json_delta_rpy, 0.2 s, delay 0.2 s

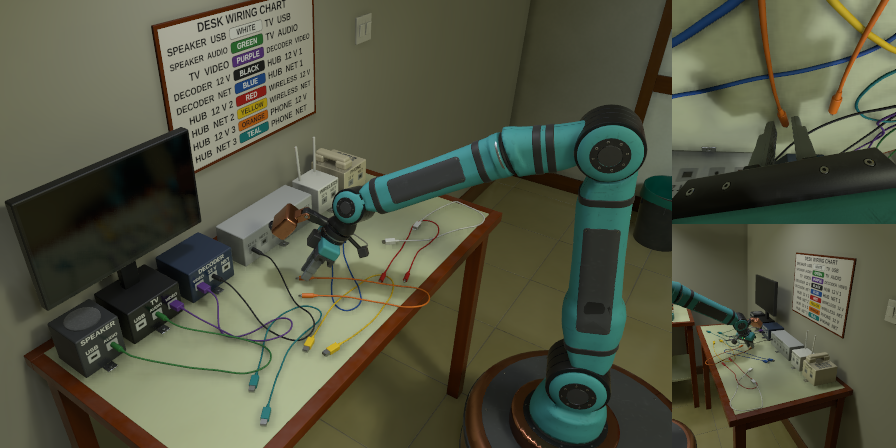R 691 -243 25, 52 -2 -85, 5 100 0, 22. Base. Camera 723 928 915, -8 -84 -54, -100 9 0

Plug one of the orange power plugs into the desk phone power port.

{}
